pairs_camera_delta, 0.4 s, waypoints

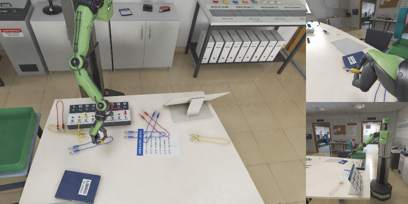R -305 239 1291, 29 86 43, -74 48 -46, 3, tips 18 33 107, 18 58 108, 7 44 67, -10 41 59. Base. Camera 1358, 8 -63 -77

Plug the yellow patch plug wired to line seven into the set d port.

position x=-1 y=+0 z=+0 grip=-3 thumb thumb_x=+0 thumb_y=+3 thumb_z=-1 index index_x=+1 index_y=-3 index_z=-2 middle middle_x=+0 middle_y=+0 middle_z=+0 ring ring_x=+0 ring_y=+1 ring_z=+0 | base forward=+0 left=+0 turn_left=-3.9
